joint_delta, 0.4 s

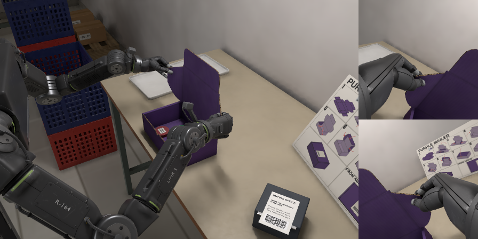R joints 39 29 -40 96 25 -35 97, 654 -64 199, 39 85 -36, 91 -40 3, 0, tips 14 35 104, 17 44 106, 6 44 105, -10 44 102, -23 40 92. L joints 13 37 -8 112 25 -42 93, 604 256 199, 63 -69 -35, -74 -67 -2, 0, tips 13 -35 104, 18 -44 106, 2 -44 105, -11 -44 103, -24 -40 92. Torso joints 720. Base. Camera 278 -790 802, 25 76 -60, 94 -34 -3

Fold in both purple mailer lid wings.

R420359561593220251663500t504530481i499480490m498491495r500494497l500501500 L498325495590216269636501t503466480i498521490m502508497r502507497l501501500 B500500500
